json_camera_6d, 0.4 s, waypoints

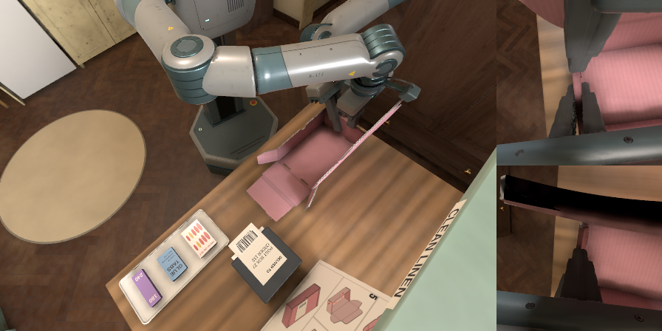R 296 -121 658, 24 33 92, -71 70 -7, 0. L 282 -124 714, 43 72 54, -74 62 -25, 9. Base. Camera 633, -6 -44 -89
{"right": {"position": [0.296, -0.121, 0.658], "rotation": [0.662, 0.636, -0.397, -0.712, 0.699, -0.066], "gripper": 0.000}, "left": {"position": [0.282, -0.124, 0.714], "rotation": [0.518, 0.295, -0.803, -0.741, 0.624, -0.249], "gripper": 0.009}, "base": [0.000, 0.000, 0.000]}

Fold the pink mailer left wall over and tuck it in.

{"right": {"position": [0.293, -0.107, 0.678], "rotation": [0.662, 0.635, -0.398, -0.719, 0.689, -0.097], "gripper": 0.000}, "left": {"position": [0.284, -0.122, 0.714], "rotation": [0.519, 0.297, -0.802, -0.740, 0.625, -0.248], "gripper": 0.006}, "base": [0.000, 0.000, 0.000]}
